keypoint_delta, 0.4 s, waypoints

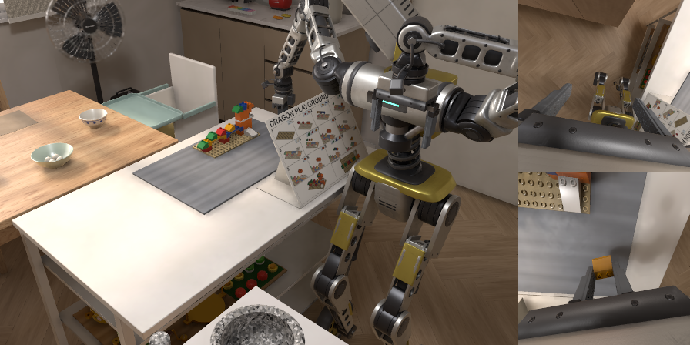R 84 836 1768, 0 100 0, 41 0 91, 30. L 295 478 943, 0 100 0, -72 0 69, 110. Base. Camera 924, -1 52 85, 100 1 0

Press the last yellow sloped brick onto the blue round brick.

R442445521523500525475500473 L500500500 B500500500
